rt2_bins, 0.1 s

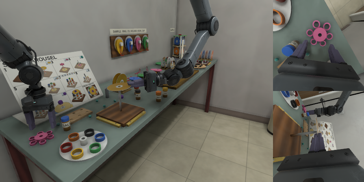R 192 -42 930, 64 76 -7, 4 5 100, 0. L 387 294 821, -5 6 -100, 75 66 0, 71. Base. Camera -257 527 1164, 55 -76 -35, -81 -58 -3

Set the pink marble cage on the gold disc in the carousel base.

0 128 128 125 128 128 128 254 128 128 123 128 128 128 62 128 128 128
